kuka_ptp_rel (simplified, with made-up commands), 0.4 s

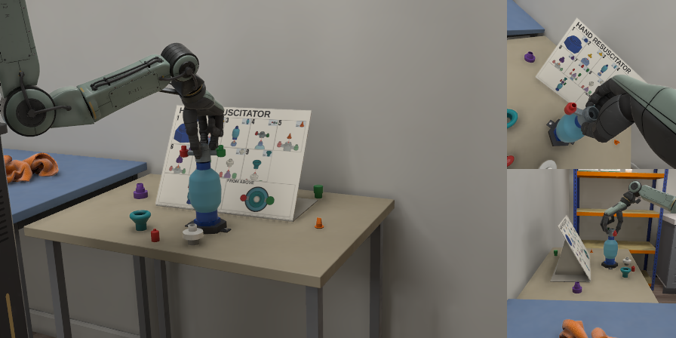R joints 38 -2 110 24 -80 -40, 485 -199 970, 0 -1 -100, 100 6 0, 31, tips 20 33 148, 31 83 150, 8 82 149, -14 51 67. Torso joints 821. Base. Camera -890 -992 1328, 87 42 -25, 42 -91 -4

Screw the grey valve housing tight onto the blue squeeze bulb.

PTP_REL {A1 3.29, A2 9.83, A3 -11.58, A4 11.89, A5 -17.65, A6 -31.21}
GRIP(16.5)
